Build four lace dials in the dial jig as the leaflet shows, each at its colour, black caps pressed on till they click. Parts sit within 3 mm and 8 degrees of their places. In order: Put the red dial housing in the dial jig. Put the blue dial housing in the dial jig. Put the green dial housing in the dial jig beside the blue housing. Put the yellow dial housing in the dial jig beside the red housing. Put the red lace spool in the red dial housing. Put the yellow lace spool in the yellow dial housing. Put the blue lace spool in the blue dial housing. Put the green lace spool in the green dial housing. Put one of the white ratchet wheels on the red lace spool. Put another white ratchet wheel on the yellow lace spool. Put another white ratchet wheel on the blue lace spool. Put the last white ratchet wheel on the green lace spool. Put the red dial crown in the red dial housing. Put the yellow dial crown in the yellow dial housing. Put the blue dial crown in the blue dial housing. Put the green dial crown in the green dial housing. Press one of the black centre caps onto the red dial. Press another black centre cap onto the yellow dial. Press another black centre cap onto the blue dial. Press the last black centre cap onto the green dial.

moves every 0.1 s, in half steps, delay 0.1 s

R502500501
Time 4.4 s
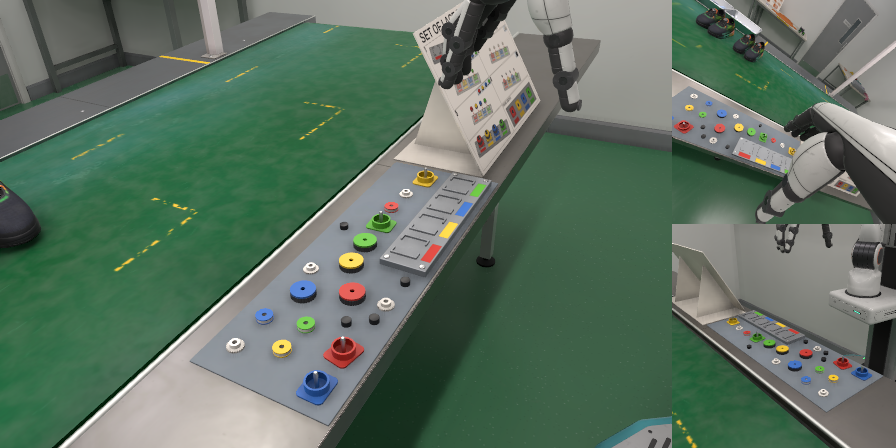C533 R551566424500600500424500565136t521485675i530648677m506649678r482650673l460647646e680505382

Ri499500500m500498500
Ri497500500m500473498r500485502l500497502
Ri494500500m501437479r501441491l502469509
Ri493500499m502423446r502417458l509424494
Rm503445439r503430425l510414454
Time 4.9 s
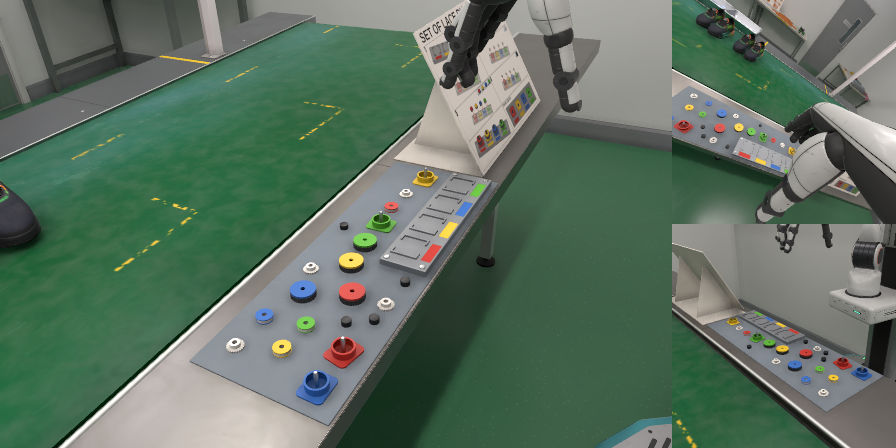C533 R551566424500600500424500565118t521485675i525648677m506599666r483607670l462626654e680505382

Rm502478457r502469435l506446436
Rm501496484l501487452
Rm500499491r501500491l499502479
Rm500500494r501500497l501500495
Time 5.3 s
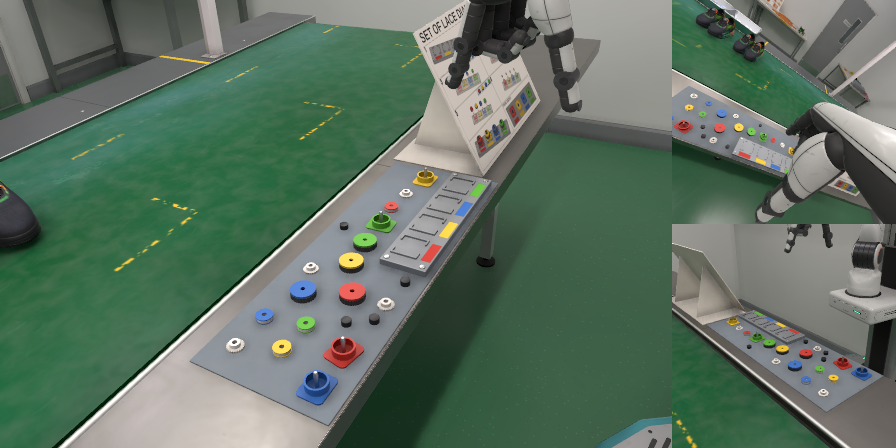C533 R551566424500600500424500565097t521484675i522643678m509562612r485557597l469554593e680505383

R502504501l501499496
R502516501l501500497e500518500
R502532501e500536500
R502546501l501501499e500544500
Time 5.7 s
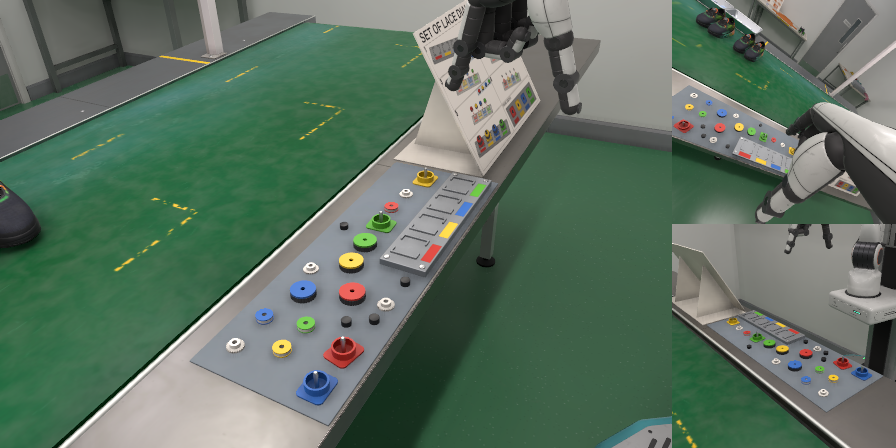C533 R551569424500600500424500565097t521484675i522643678m509562606r486557594l469555585e680509383

R500550500e500542500
R500546500e500542500
R502542501e500542500
R501540503e500542500
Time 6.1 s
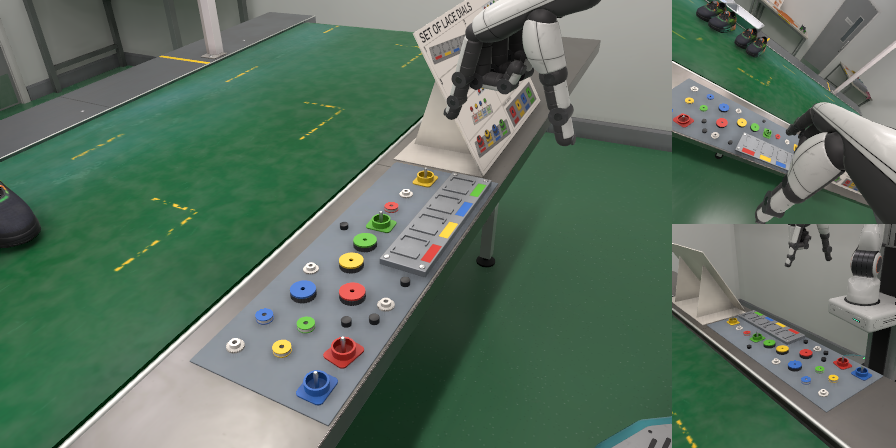C533 R551580424500600500424500565097t521484675i522643678m509562606r486557594l470555585e680518383

R501536503e500542500
R502524501e500538500
R502508501
hold
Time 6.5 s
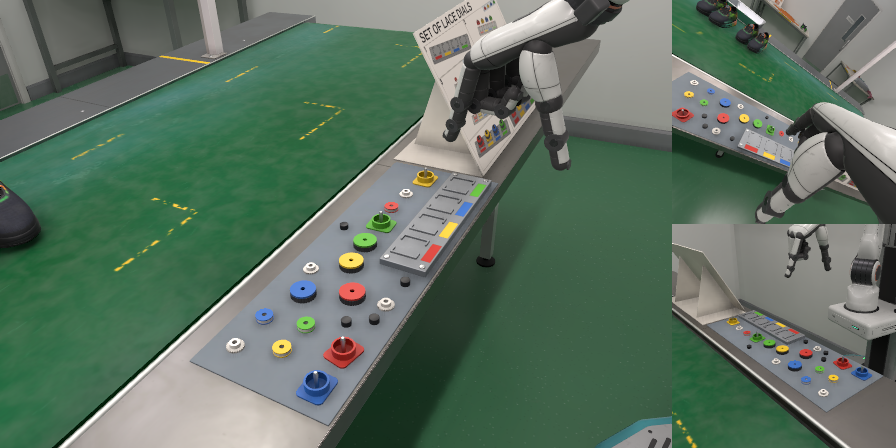C533 R551586424500600500424500565097t521484675i522643678m509562606r486557594l470555585e680525382

hold
hold
hold
R490494492t500504501i500498500
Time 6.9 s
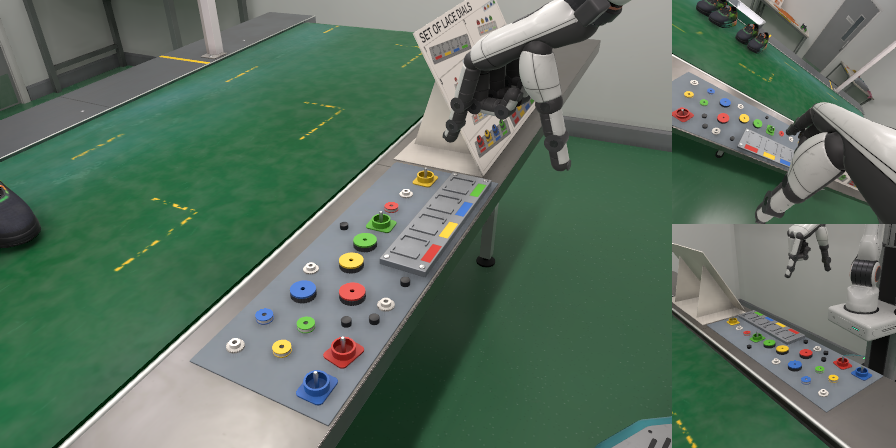C533 R551586424500600500424500565097t521484675i522643678m509562606r486557594l470555585e680525382

R475488481500498500500t500509501i500492500
R451488464500494500500t500514501i500492500
R433494449500492500500t500513500i500493498
R421498441500490500500t500512500i500492499
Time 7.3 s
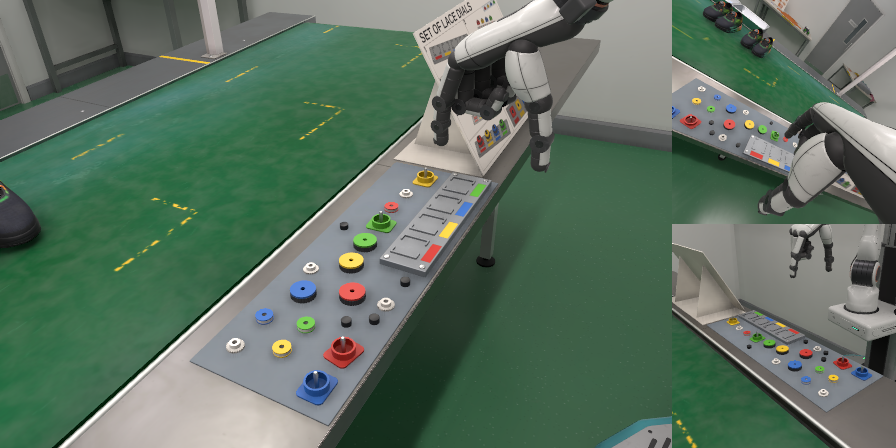C533 R543584418500600500422500562080t522496677i522633679m509562606r486557594l470555585e676524384

R419500440499490502500t500513500i500489500
R417500440499490502500t500513500i500487500
R418498438499490502500t500512500i500487500
R416498437497490503500t500510499i499488494
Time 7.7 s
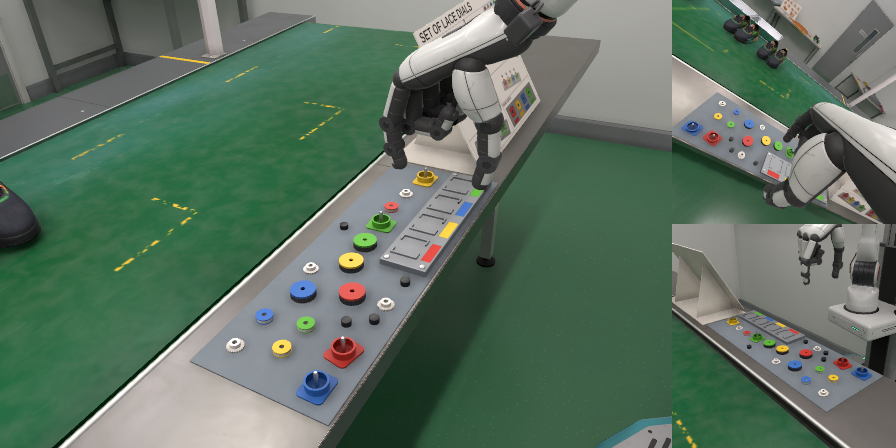C533 R525584405501600501418501557057t522512677i522619678m509562606r486557594l470555585e661523387

R419500440497492503500t500509495i500488486
R420508443499492504500t500510488i502488480
R422520444499490502500t501509483i501494487
R431542449499490502500t500503491i501497493
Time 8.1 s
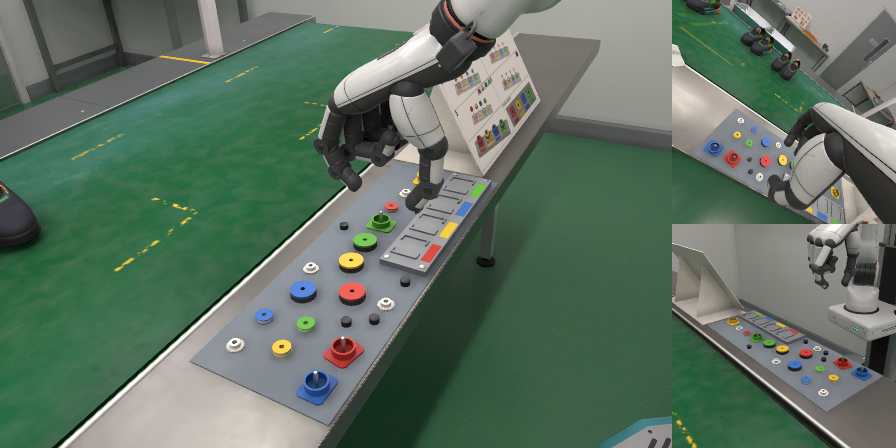C533 R505586389501600500414501550033t522528665i523601658m509562606r486557594l470555585e639525386

R443562457499490504500t501505490i500499498
R461580472499490504500t501507493i499504513m500500499l500500499
R478594484499490504500t502514491i499498515m500500496r500501497l500501497
R494602494497492503500t501501498i501498495m500499500r499500500l500500499
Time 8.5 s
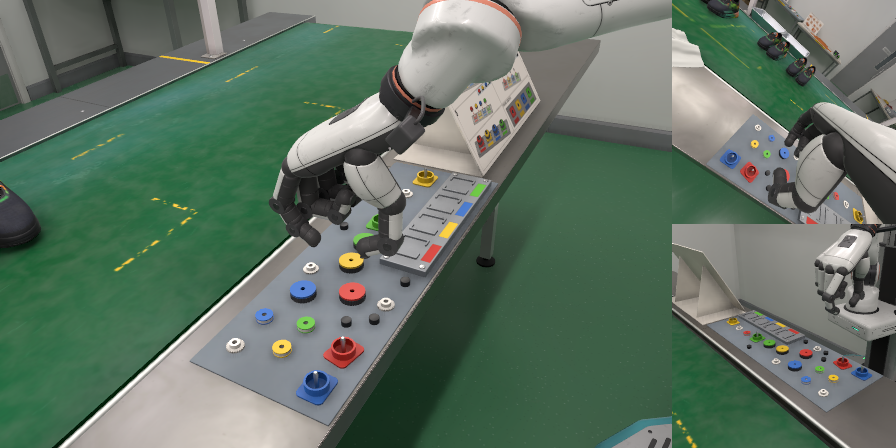C533 R495603382501600501410501544025t523536654i522604669m509562604r486557593l470556584e629529384

R503600499497492503500t500503503i502488489m500500499r500500499l500500499
R503580503499494504500t501512498i504481482m500500496r500501496l500500497
R503558503499496502500t500497500i500503497m500500501r500500501l500500501
R504530501499498502500m500500503
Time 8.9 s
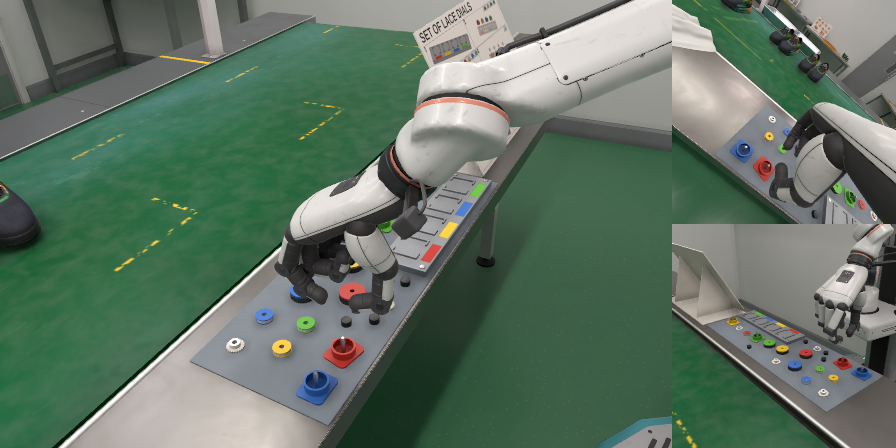C533 R495621382501600500408501539009t524544653i525587653m509562602r486558590l469556582e627530384

R504508501t499489502m500500503r500500503
Rm500500501r500500501
hold
hold
hold
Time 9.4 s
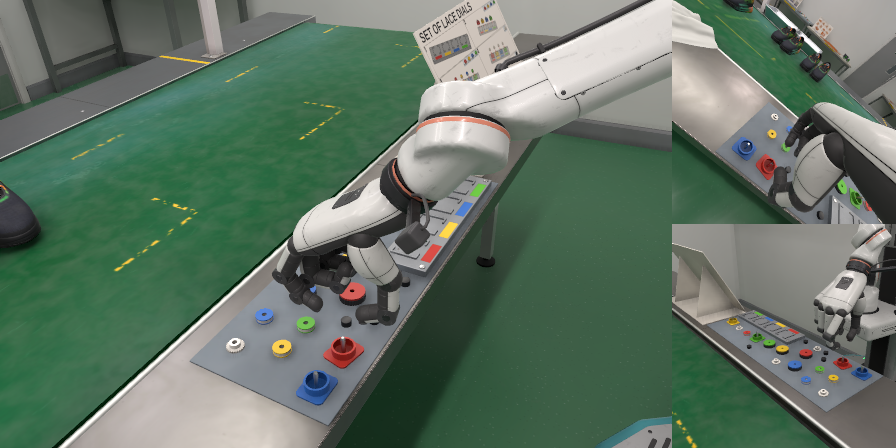C533 R495622382500600500408500539026t523534655i524600656m509561605r486557594l469556584e627530384

R504496501
hold
R503496503
hold
hold
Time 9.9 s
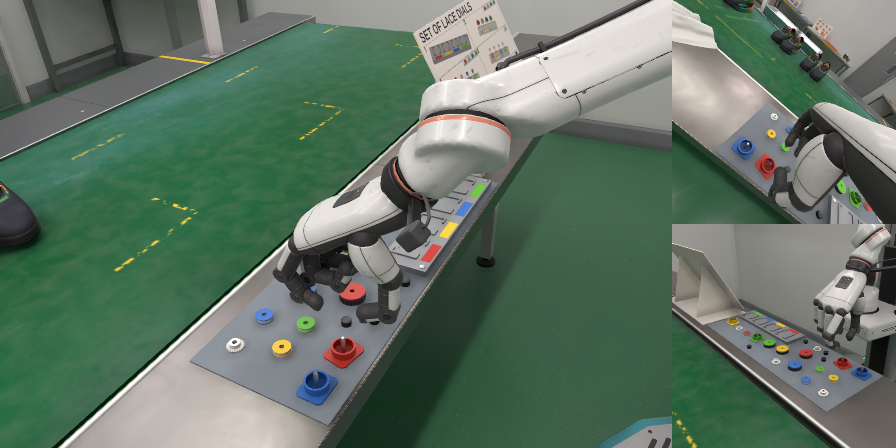C533 R495622382500600500408500539026t523534655i524600656m509561605r486557594l469556584e627529384

hold
R503514499
R503530497
R503542497
R503538499
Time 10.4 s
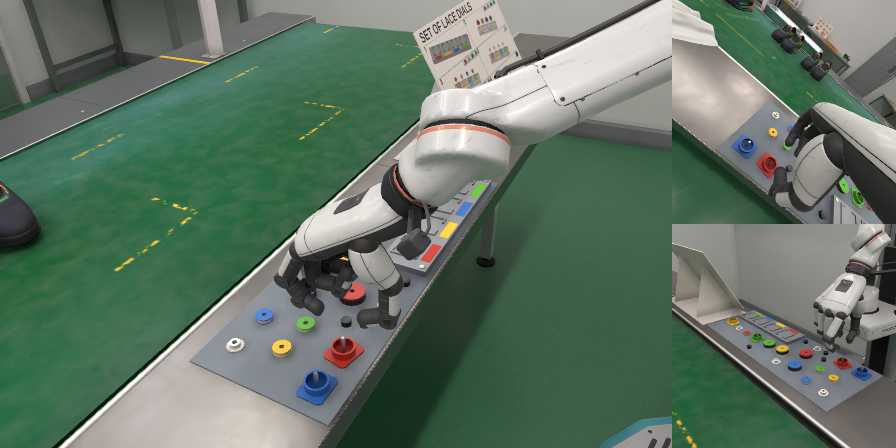C533 R495626382500600500408500539026t523534655i524600656m509561605r486557594l469556584e626530384

R503522499
R503504499
hold
hold
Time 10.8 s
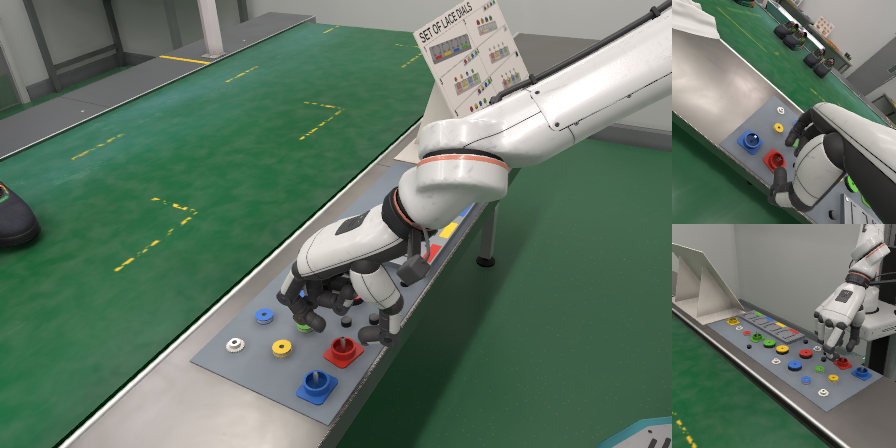C533 R495631381500600500408500539026t523534655i524600656m509561605r486557594l469556584e625530384

R502520501t501506500i500497500
R502538501t501508500i500495500
R502534501
R502514501t500503500i500495500
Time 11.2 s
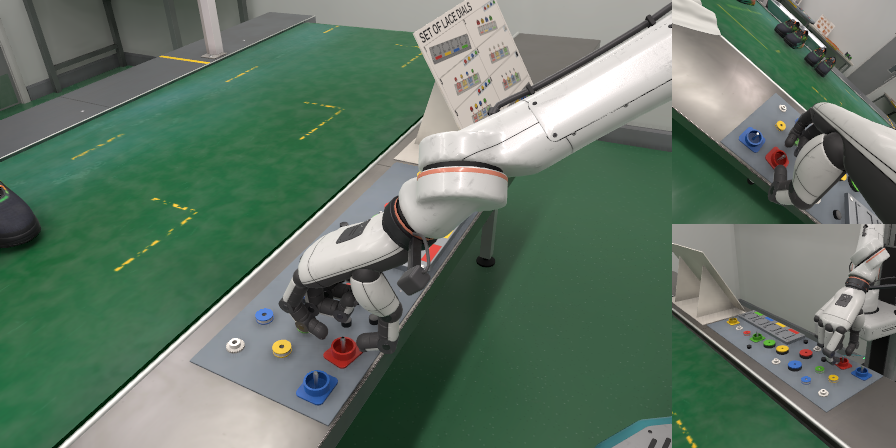C533 R495636381500600500408500539018t524540655i524596656m509561605r486557594l469556584e623531384

Ri501495500
Ri501495500
Rt500501500i500499500
Rt500499499i500499499m500500499r500500499
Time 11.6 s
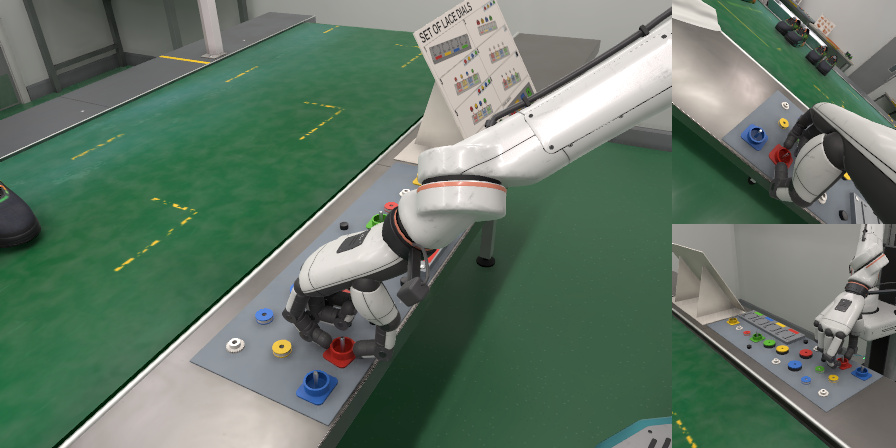C533 R495637381500600500408500539014t524541655i525592657m509561605r486557594l469556584e622532384

Rt500500499i500499499m500500496r500500496l501501497
Rt500502499i500497499m500500495l501501496
Rm500500495r500500496
Rm500500496r500500496l500501497
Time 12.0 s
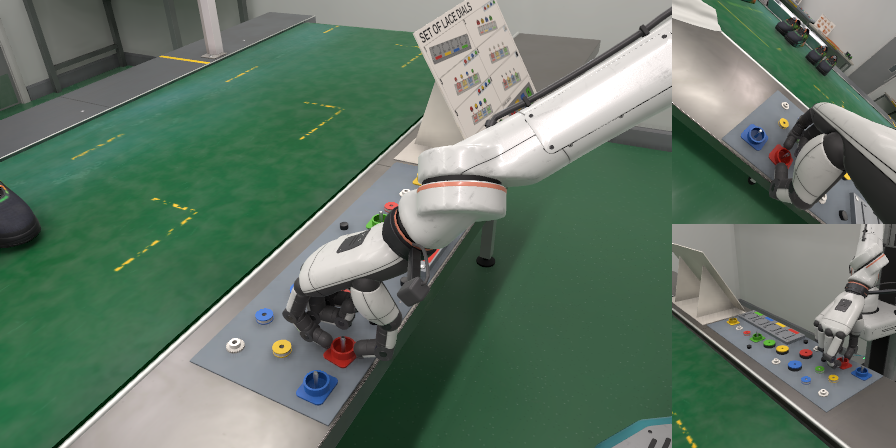C533 R495637381500600500408500539014t524541654i525591656m509561602r486557590l470556582e622532384

R502492501i500498500m500501496r500501496l500501497
R504484501t501502499
R507472509503498499500m500501498r500502498l501500498
R514466522503496499500i501497499
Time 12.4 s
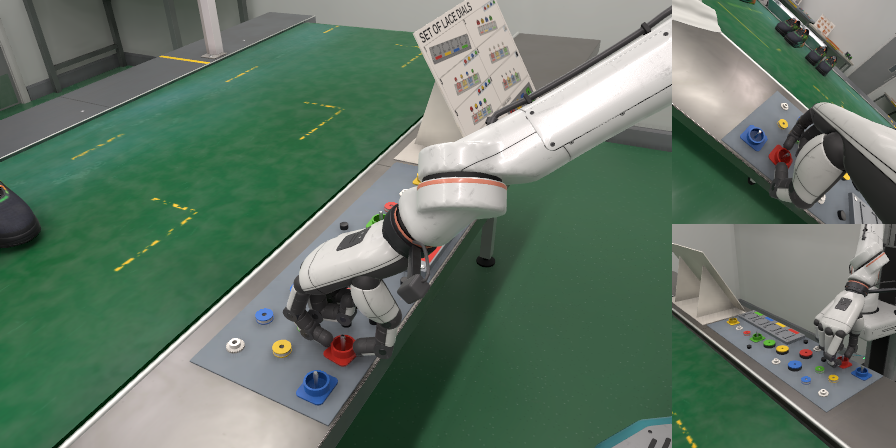C533 R495635382500600500408500539014t524541654i524591657m509562596r486558586l469558578e624531384

R527468550503494497500
R540476575503492497500
R546486588503490497500
R547492590506492496500
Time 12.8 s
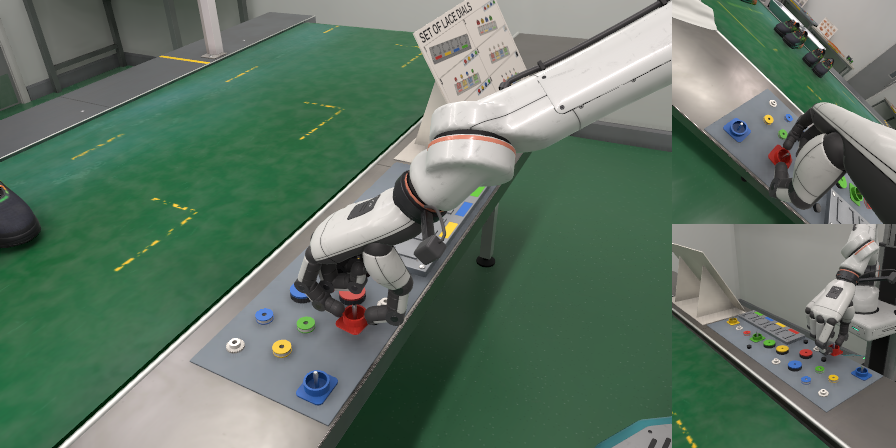C533 R502630394502600503406501534014t525541654i525590656m509563596r486559585l470557577e632528388

R548496593506492494500
R549498591506490496500
R548500593506490496500
R548498593506490496500
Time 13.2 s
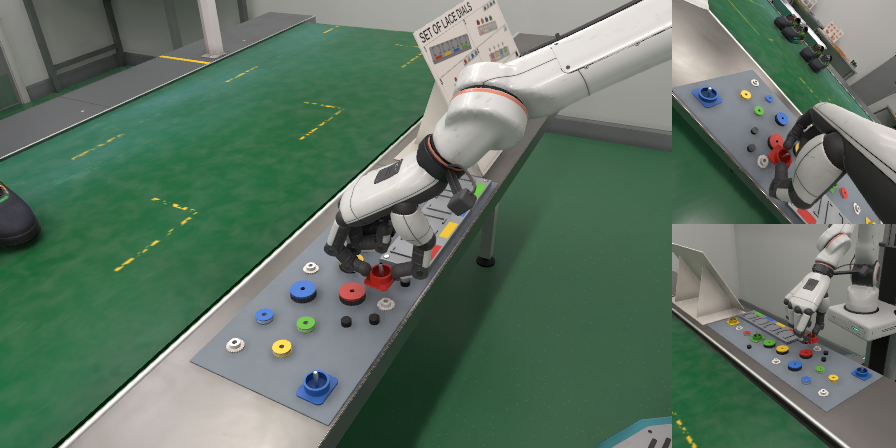C533 R512629414504600507404502527014t525541654i525590656m509563596r486559585l470557577e638526392

R549500591506490494500
R545502583506492496500
R534506560505494498500
R520510539
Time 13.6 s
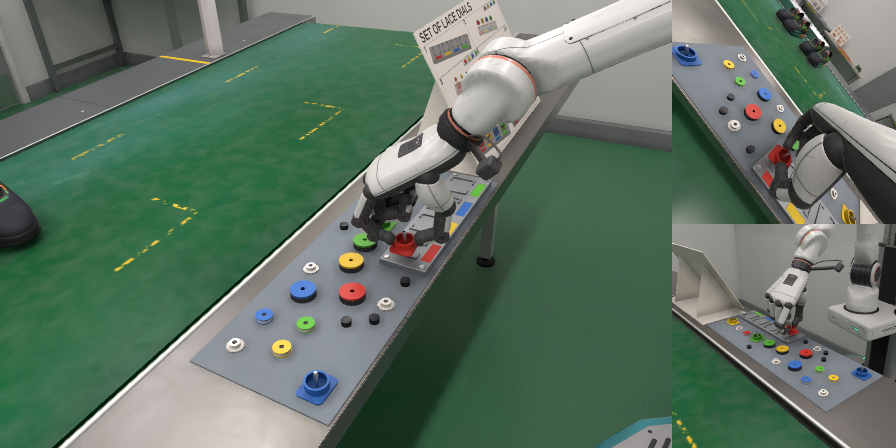C533 R521630433506599511402504520014t525541654i525590656m509563596r486559585l470557577e642525394

R509506516
hold
R503498499503500499500
hold
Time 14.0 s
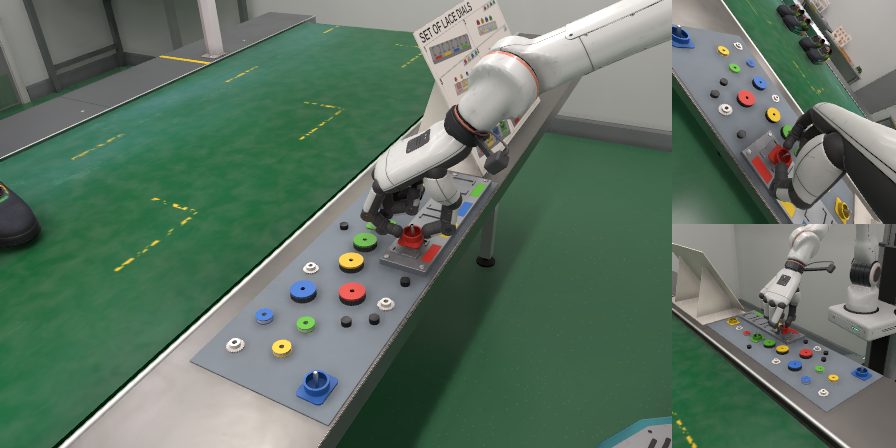C533 R523631436507599511402504520014t525541654i525590656m509563596r486559585l470557577e642525395

R502498501
R502498501
R502504501502504501500
R501510498503508503500
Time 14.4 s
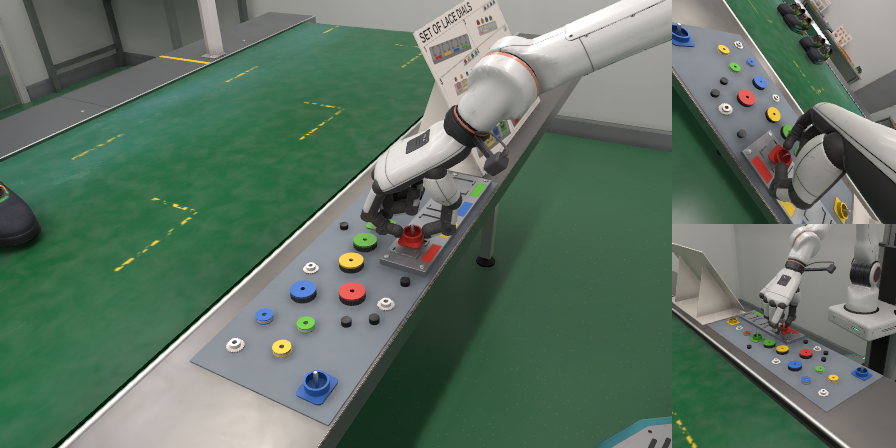C533 R523631437507599513402505520014t525541654i525590656m509563596r486559585l470557577e641525395

R499508496
R498502493502502501500
R495498490
R495500490499500502500
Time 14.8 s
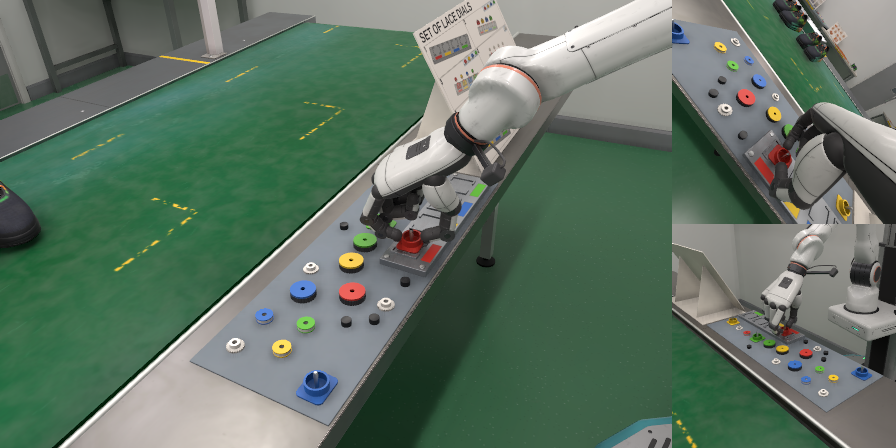C533 R522633436507599514403503524014t525541654i525590656m509563596r486559585l470557577e641525394

R499502496492500506500
R504504501487500508500
R505502504484500509500
R505502504484500509500
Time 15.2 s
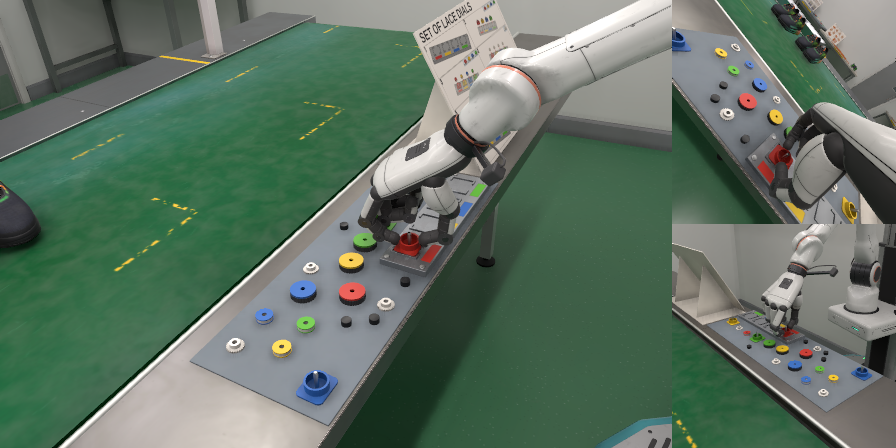C533 R521634434503600507403501523014t524541654i525590656m509563596r486559585l470557577e641525395

hold
R504498501
R504498499
R504498501
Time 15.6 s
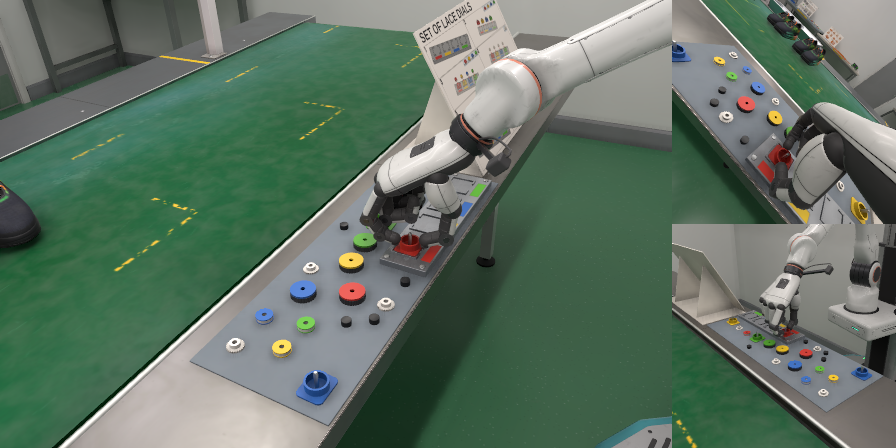C533 R522634434500600502403499523014t525541654i525590656m509563596r486559585l470557577e642525395

hold
hold
hold
Rt500501500i500499499
R502496501t499500500i500499500
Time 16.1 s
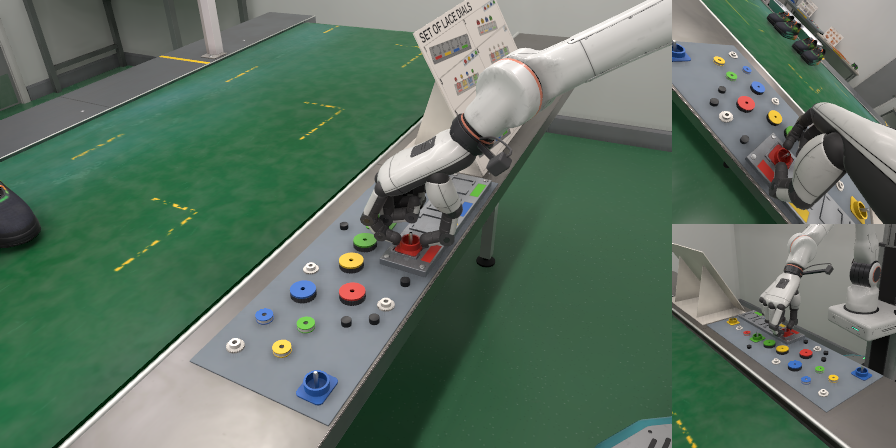C533 R522634435500600502403499523014t525541654i525590656m509563596r486559585l470557577e642525395

Rt500499500i500501500
Rt500498500i500502500
R502494501t500497500i500503500
R501490498t500497500i500503500
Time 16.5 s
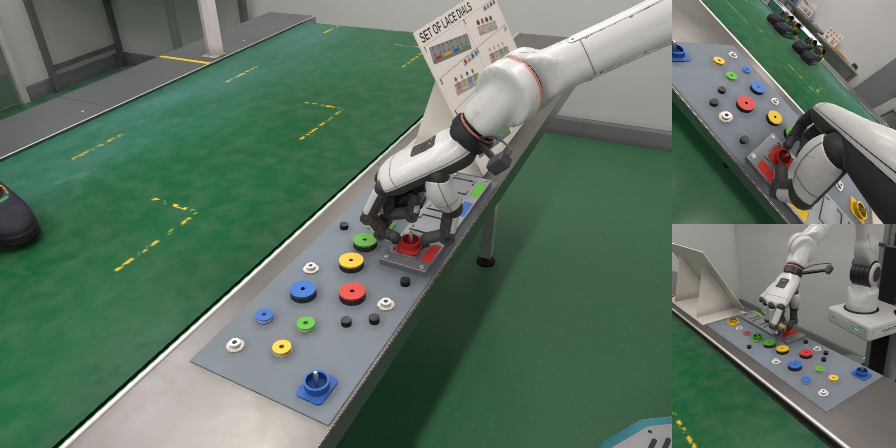C533 R522634435500600502403499523017t524540654i525592656m509563596r486559585l470557577e642525395

R497482490t499494500i499507500m500499504r500500503l500499502
R489478475500502500500m500499507r500498506l500498504
R473478448m500499507r500498507l501497504
R461486423500504500500m500500505l501499504
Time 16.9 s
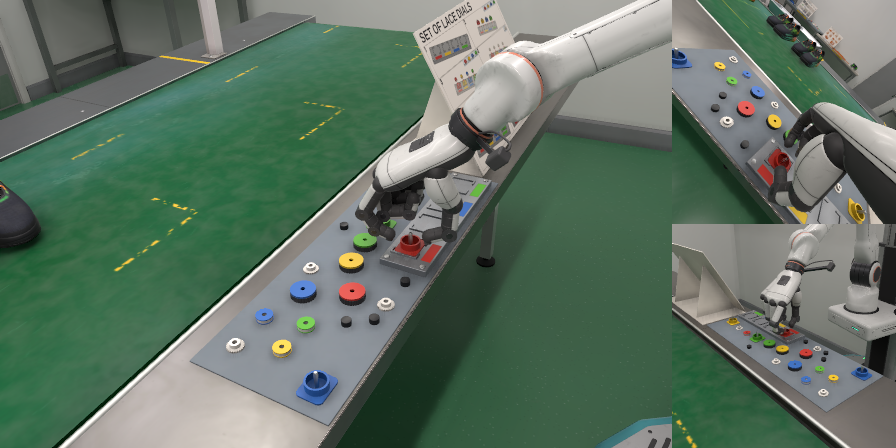C533 R520630431500600502403499524025t523534654i524599656m509562601r486558589l470556580e642525394

R453492410m500500503r499500503
R452496405497502501500l500500502
R452496405497504501500l500500502
R452498405
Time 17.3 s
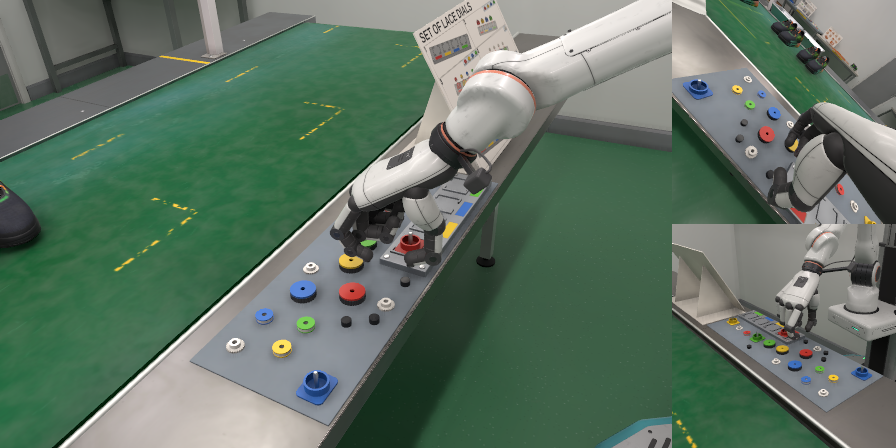C533 R510629411500600501404500527026t523533654i524599656m509561605r486557593l470555583e637526391

R451498403497504501500l500501501
R453500408497504501500
R452498407
R452498405497502501500
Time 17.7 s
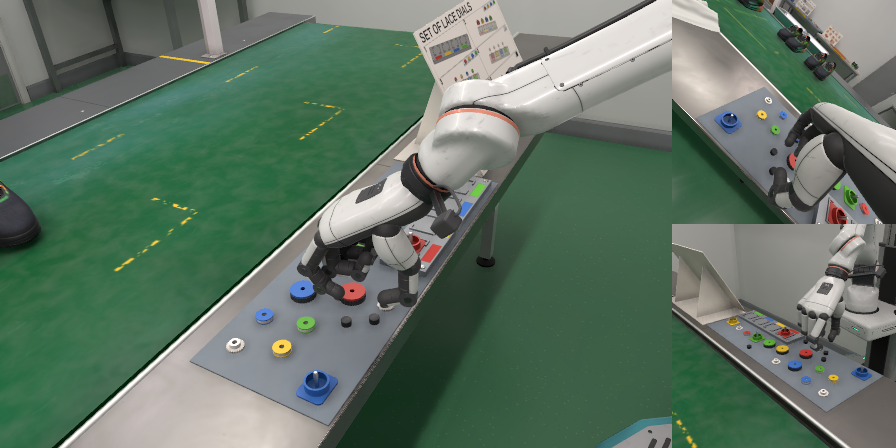C533 R500629393500600501404500530026t523533654i524599656m509561605r486557594l469555585e630528388

R452500405497504501500
R456502413
R467506436499502502500
R481508462
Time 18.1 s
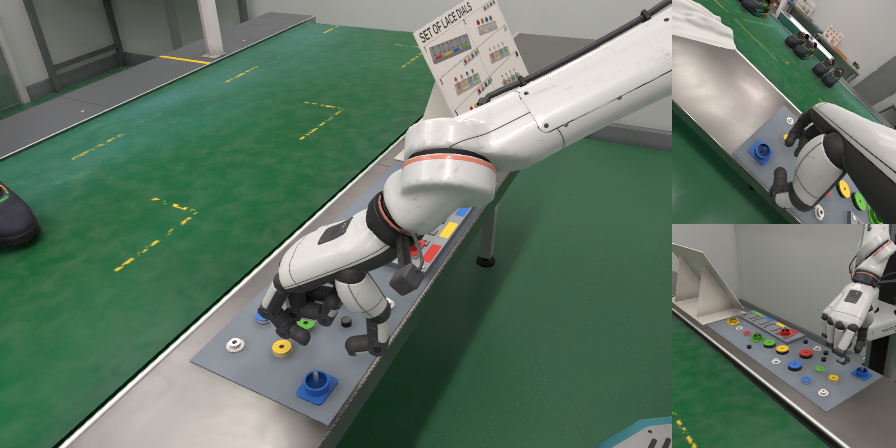C533 R489630371500600501405500532026t523533654i524599656m509561605r486557594l469556585e618534380

R493506485
hold
hold
hold
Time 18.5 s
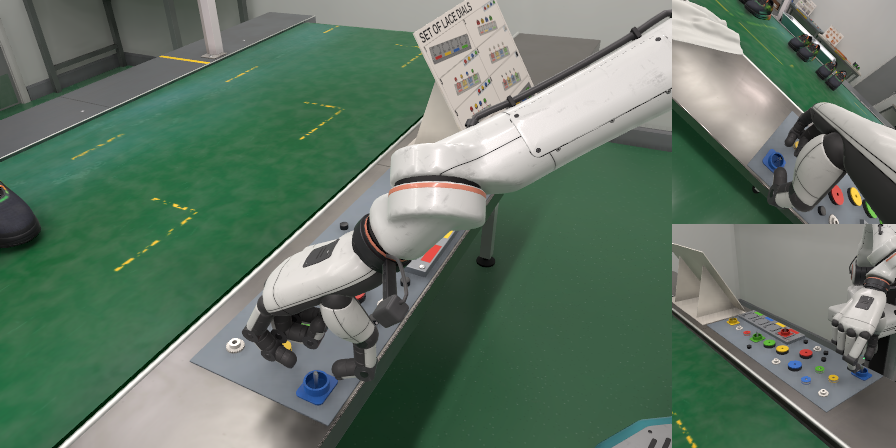C533 R487631368500600500405500532026t523533654i524599656m509561605r486557594l469556585e617535380

R503520499t501505500i500497500
R503538499t501507500i500495500
R504536501i500495500
R502512501i500495500
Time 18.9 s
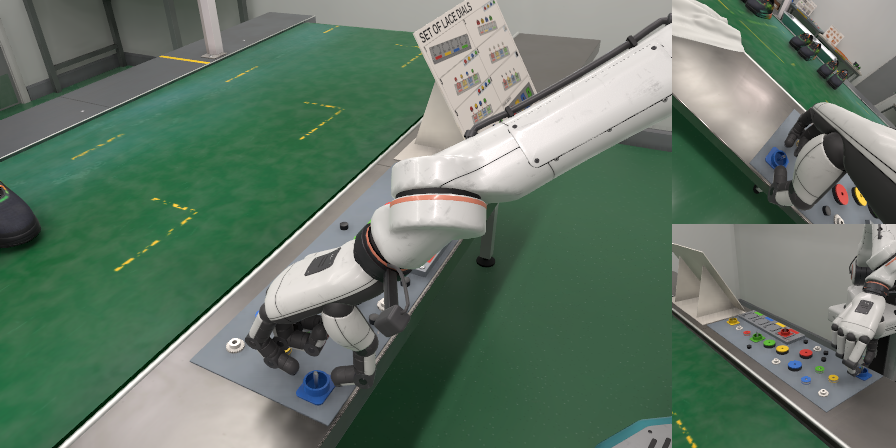C533 R487637367500600500405500532019t524538654i524596657m509561605r486557594l469556585e616536379

R502500501i501495500
Rt500501500i501495500
Rt500502500i501495500
Rt500498500i500499500
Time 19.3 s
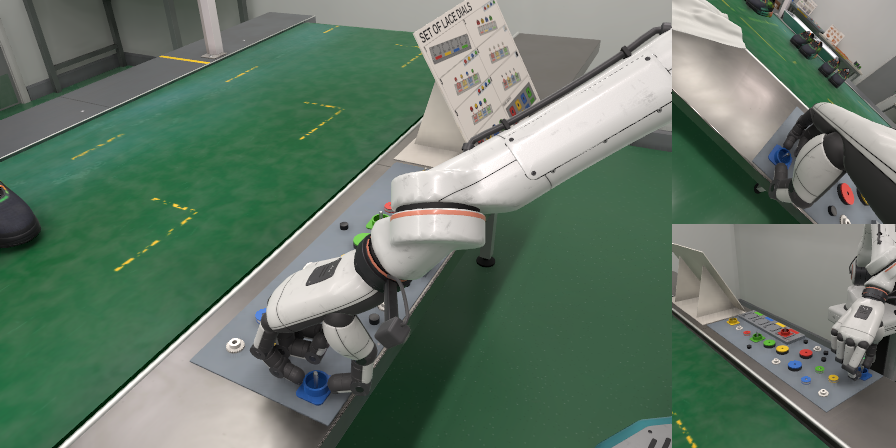C533 R487637367500600500405500532015t524540654i525591657m509561605r486557594l469556585e615536379

Rt500501500i500498499m500500499r500500499l501500499
Rt500501499m500500496r500500496l501501496
Rt500504499i500497499m500500495
Rm500500495r500500496l501501496
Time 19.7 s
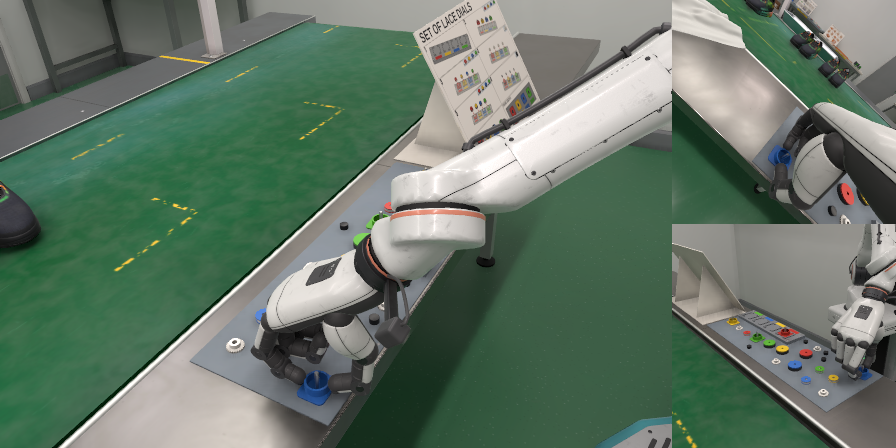C533 R487637368500600500405500532015t524540655i525590657m509561603r486557592l470556583e615536379

R502492501m500500496r500500496l500501497
R504482501m500501496r500501496l500501497
R504462506
R508446513501502498500r500502498
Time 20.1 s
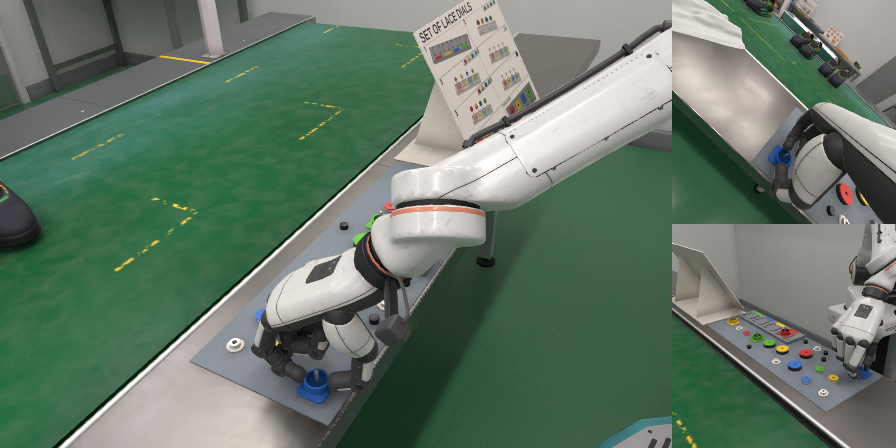C533 R487636368500600500405500532014t524541654i525589657m509562597r486557587l469557578e616535379

R520440534
R535442559503500499500
R547460580503500497500
R548478587503500497500
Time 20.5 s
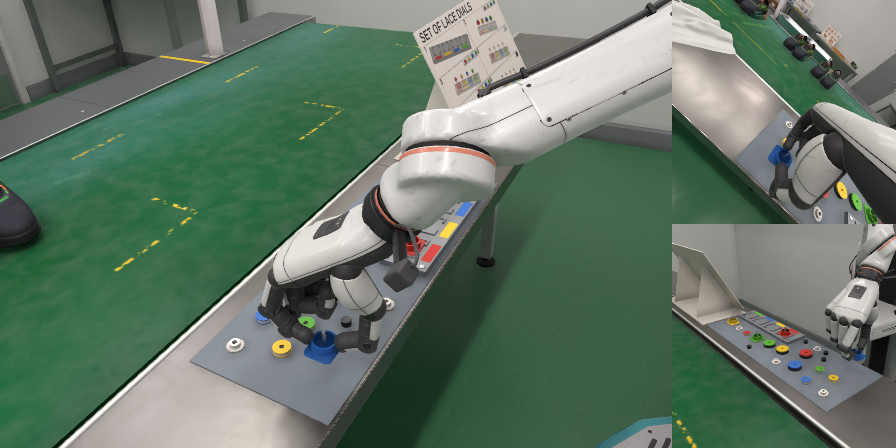C533 R492623377500600501405500533014t524541654i525589657m509562596r486559585l469558577e625530384

R550492593503500497500
R553496592503500497500
R553498590503500497500
R553498592505500498500
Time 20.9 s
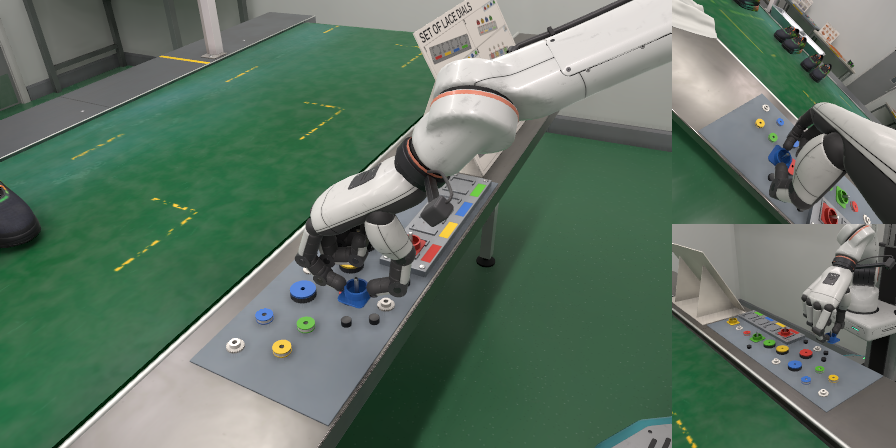C533 R503622397502600503405501533014t524541654i525589657m509562596r486559585l469558577e635526388

R551498592
R552500594503502497500
R553498592503502497500
R553498592505500498500
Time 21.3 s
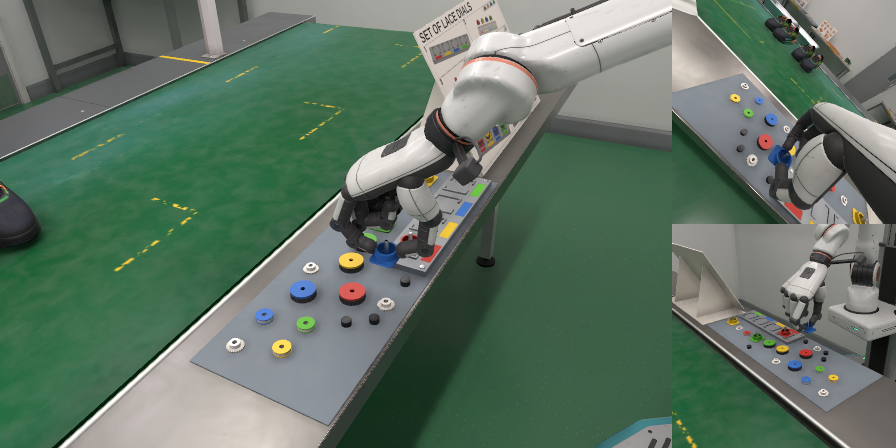C533 R514622418503600505406501533014t524541654i525589657m509562596r486559585l469558577e643525391

R551498592505500498500
R553498592
R554498595505502498500
R553498592
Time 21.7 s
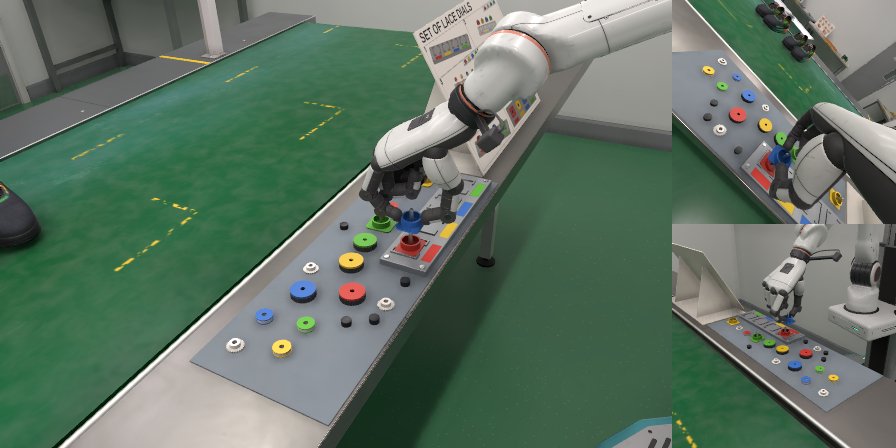C533 R525622438504600507406502533014t524541654i525589657m509562596r486559585l469558577e648524393

R553500592505500498500
R552506590506500496500
R549518585
R543530578503500497500
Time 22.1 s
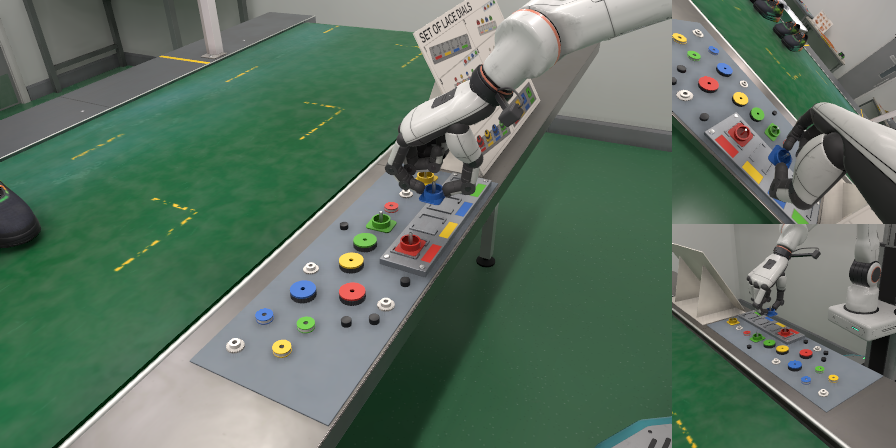C533 R536623458506599510406502533014t524541654i525589657m509562596r486559585l469558577e649524395

R531538551
R517540525
R506524506504502499500
hold
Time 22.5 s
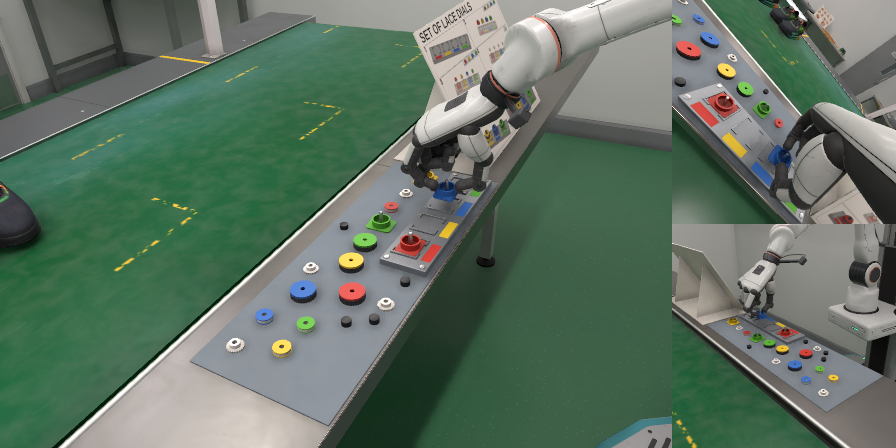C533 R541631468507599511406503533014t524541654i525589657m509562596r486559585l469558577e646525398

hold
R502498501
R502500501
R502506501499500497500
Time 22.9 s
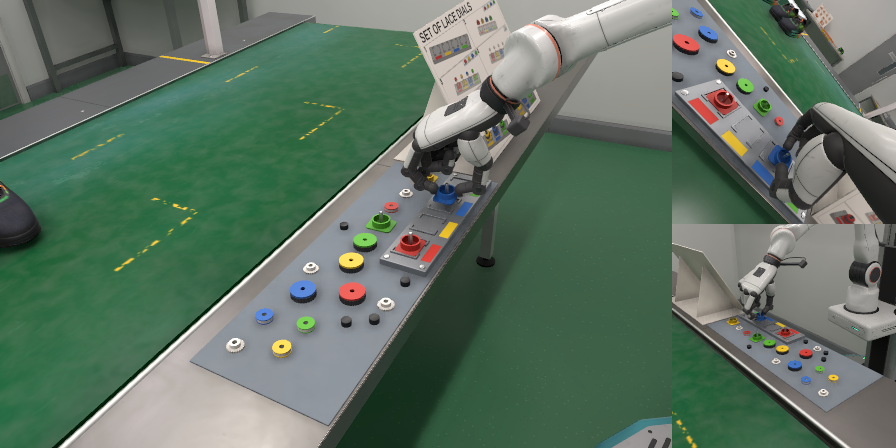C533 R541631468507599512406503534014t524541654i525589657m509562596r486559585l469558577e646525398

R501510498499502497500
R498506495
R497502490
R498500489
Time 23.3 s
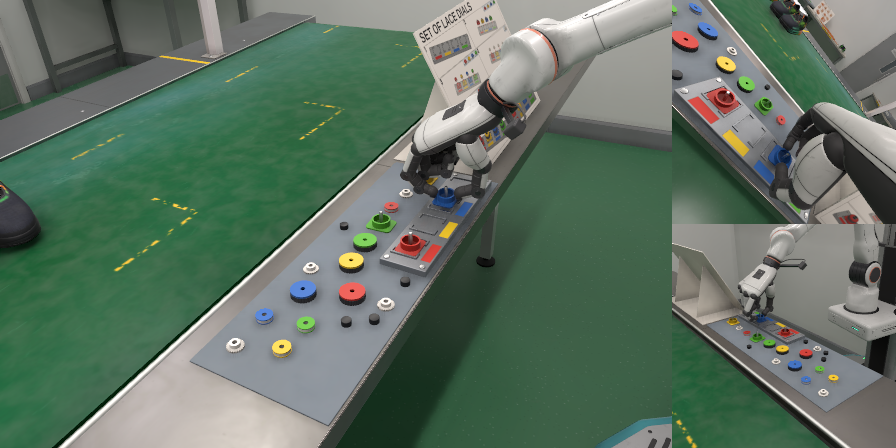C533 R540633467508599512406504534014t524541654i525589657m509562596r486559585l469558577e645525399

R495500490
R498500495492500504500
R502502501485500507500
R505504504483500511500
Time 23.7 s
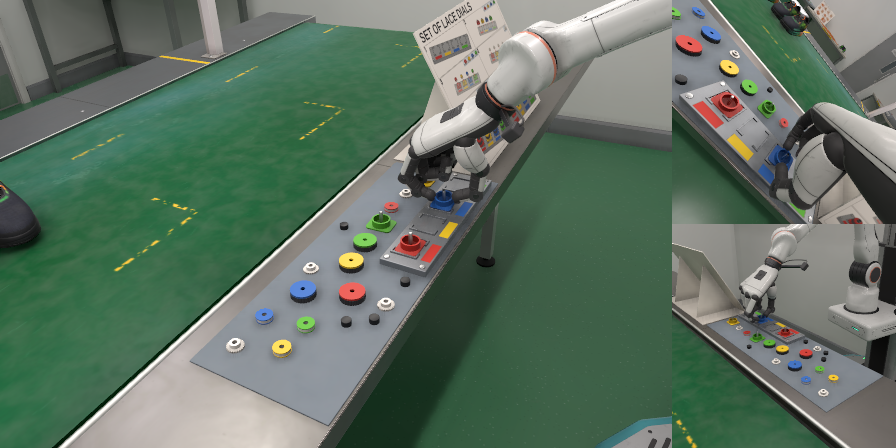C533 R540633465507599508406504534014t524541654i525589657m509562596r486559585l469558577e645525399

R505502504486500510500
R506500502492500506500
hold
hold
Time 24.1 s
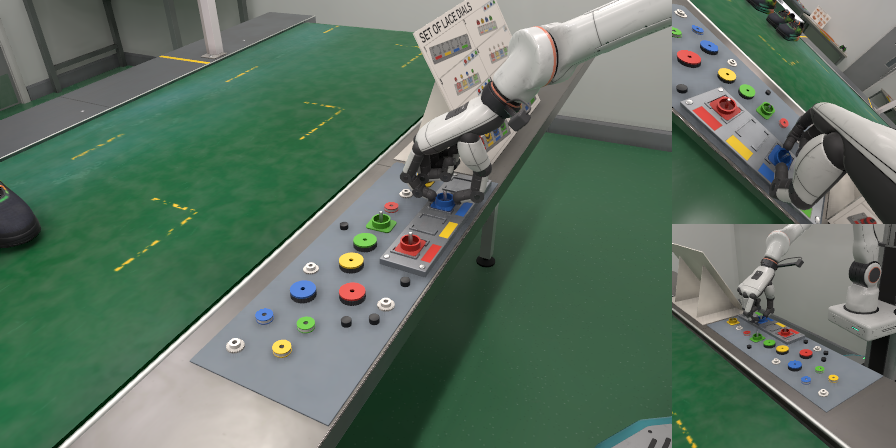C533 R540634466502600500406502534014t524541654i525589657m509562596r486559585l469558577e645525401

hold
R502498501
hold
hold
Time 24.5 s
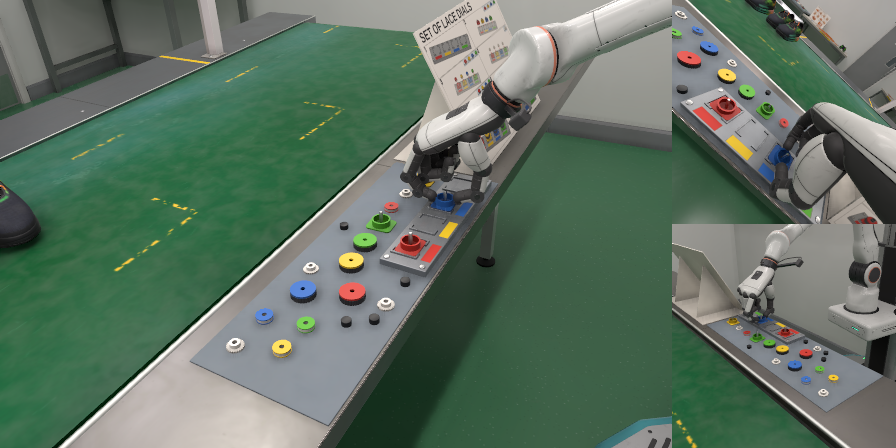C533 R540634466502600500406502534014t524541654i525589657m509562596r486559585l469558577e645525401

Rt500501500i500498500
Rt500500499i500499500
Rt500499500i500501500
R503496499t500498500i500502500
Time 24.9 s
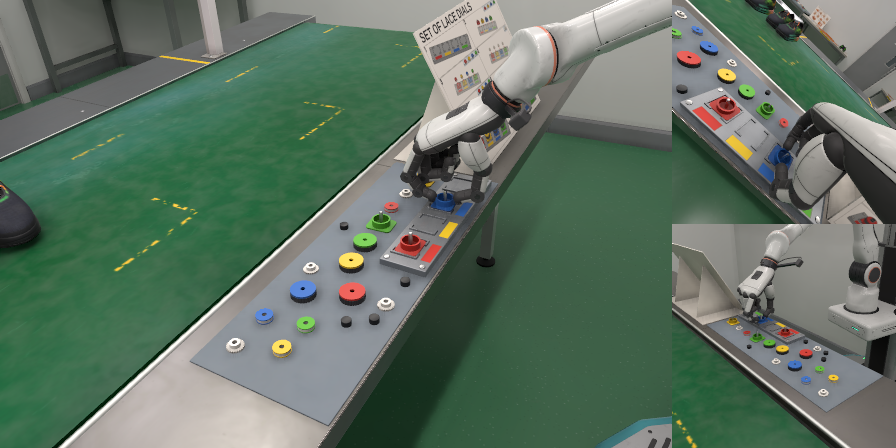C533 R540634466502600500406502534015t524540654i525590657m509562596r486559585l469558577e645525401

R503494499t500497500i500503499
R500490500500502500500t500497500i500503499
R496480499500510500500t499493500i499508500m500500504r500500503l500499502
R492472497499518502500t500496500i499507500m500499506r500498504l501498504
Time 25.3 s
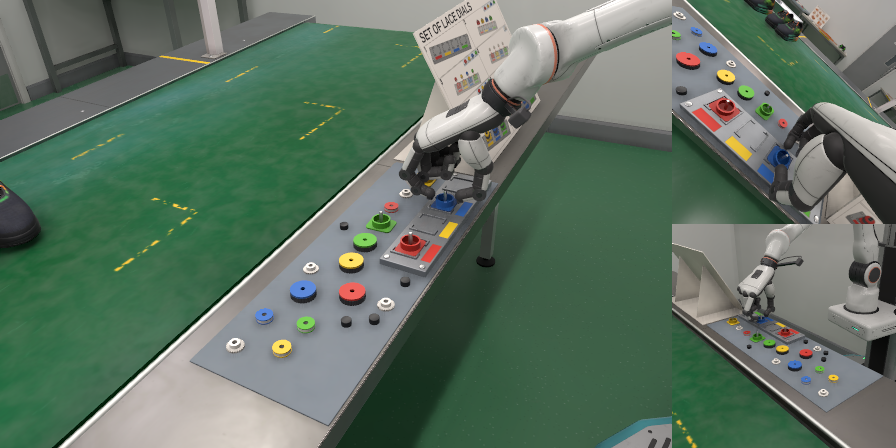C533 R540632465502600499407502537021t523536654i524595656m509562597r486559586l469557578e645525400

R484474492502526501500m500499507r500497505l501498505
R478482490500530500500m500500505r500498504
R472486488500534500500r500500503l500500503
R472490488500534500500m500500502r500500503
